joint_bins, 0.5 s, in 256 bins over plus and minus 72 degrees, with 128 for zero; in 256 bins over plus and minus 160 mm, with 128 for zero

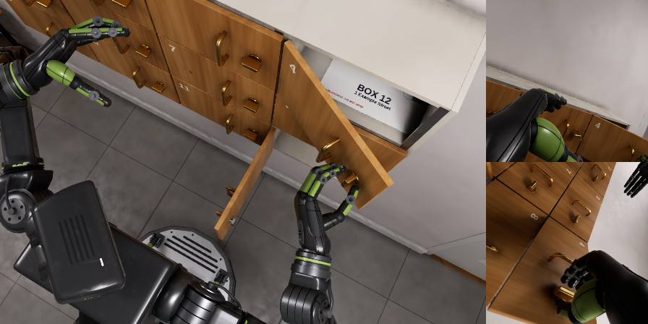R joints 10 82 56 131 85 -60 -52, 364 -354 1423, 94 -35 1, 34 93 13, 26, tips 15 26 124, 21 67 125, 4 67 125, -13 68 122, -28 70 109. L joints 107 37 -25 120 72 -84 107, 321 70 1533, 30 -92 -25, -89 -17 -42, 96, tips 15 12 123, 21 -106 124, 4 -106 125, -13 -107 122, -28 -104 102. Torso joints 453. Camera 112 -298 2163, 26 15 -95, 48 -88 -1

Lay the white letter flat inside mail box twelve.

138 117 137 119 161 116 113 70 128 128 128 128 128 128 128 128 128 128 128 128 128 128 128 128 128 128 128 128 128 128 255 128 128 128 128 128 128 128 128 128 128 128 128 128 128 128 128
